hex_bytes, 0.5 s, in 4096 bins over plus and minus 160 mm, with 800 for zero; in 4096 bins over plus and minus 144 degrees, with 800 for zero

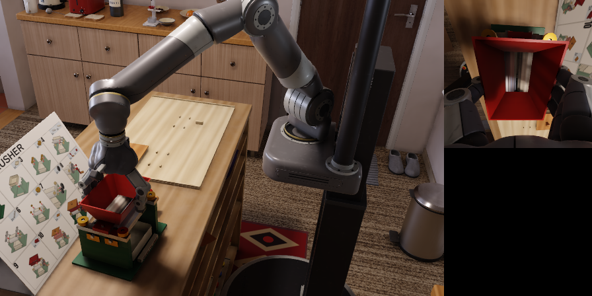R -239 719 882, -3 100 1, -95 -3 31, 93, tips 0 -63 175, 30 53 177, 0 53 178, -30 53 177. Base. Camera 877, 2 53 85, 100 -4 0

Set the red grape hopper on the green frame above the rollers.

8048058158008008003A08006C27F480094C7FE80093E7FD8009277FE800800800
